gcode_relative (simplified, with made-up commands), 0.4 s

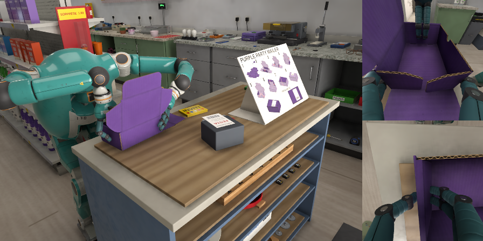R 523 -83 48, 0 5 -100, -9 99 5, 17, tips 0 -14 143, 12 20 145, -12 20 145. L 508 101 47, 3 -86 -52, -100 -4 1, 126, tips 0 79 143, 12 -78 144, -12 -73 146. Base. Camera 1403 -489 513, -69 59 -41, 67 74 -5

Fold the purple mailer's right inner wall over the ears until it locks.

T1 G91 G1 X0.0 Y0.0 Z0.0 A0.0 B0.0 C0.0 S2.3
T2 M100 (thumb) 0.0 3.8 -2.3
T2 M100 (index) 0.0 -3.2 -1.1
T2 M100 (middle) 0.0 -3.4 -1.4
